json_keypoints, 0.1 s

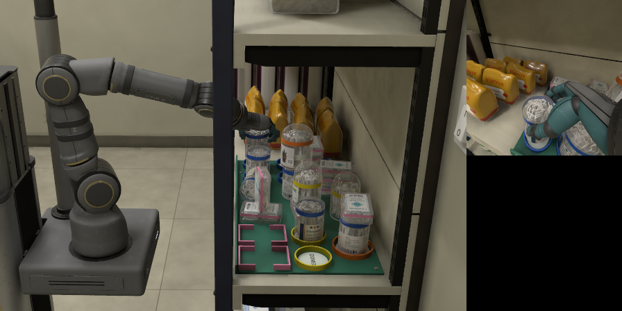R 430 127 82, -1 64 -76, 100 1 0, 50, tips 12 8 105, 18 71 106, 3 71 105. Base. Camera 399 -1247 631, -2 92 -40, 100 2 0
{"arm": {"points": [430.7, 49.3, 173.8, 394.7, 126.3, 82.1, 464.8, 127.1, 82.1], "thumb": [12.3, 8.5, 104.8], "index": [18.2, 71.4, 105.5], "middle": [3.3, 71.0, 105.2]}, "base": [0.0, 0.0, 0.000]}

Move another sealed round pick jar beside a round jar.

{"arm": {"points": [430.8, 48.8, 172.3, 402.2, 125.9, 80.6, 457.4, 126.6, 80.6], "thumb": [13.8, 20.5, 103.8], "index": [17.3, 62.8, 105.1], "middle": [3.4, 66.7, 104.1]}, "base": [0.0, -0.1, 0.000]}
